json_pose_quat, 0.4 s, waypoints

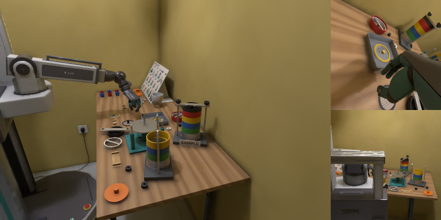R 594 -88 850, -9 -3 -100, 55 -84 -2, 26, tips 15 27 122, 24 68 123, 6 68 123, -9 31 78, -18 32 70. Base. Camera 204 -1240 1376, 43 80 -40, 88 -47 0
{"arm": {"position": [0.594, -0.088, 0.850], "rotation": [0.004, 0.957, 0.286, -0.046], "gripper": 0.026, "thumb": [0.015, 0.027, 0.122], "index": [0.024, 0.068, 0.123], "middle": [0.006, 0.068, 0.123], "ring": [-0.009, 0.031, 0.078], "little": [-0.018, 0.032, 0.070]}, "base": [0.000, 0.000, 0.000]}

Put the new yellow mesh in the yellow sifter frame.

{"arm": {"position": [0.538, -0.030, 0.837], "rotation": [-0.010, 0.997, 0.068, -0.047], "ring": [-0.009, 0.031, 0.077], "little": [-0.018, 0.033, 0.070]}}
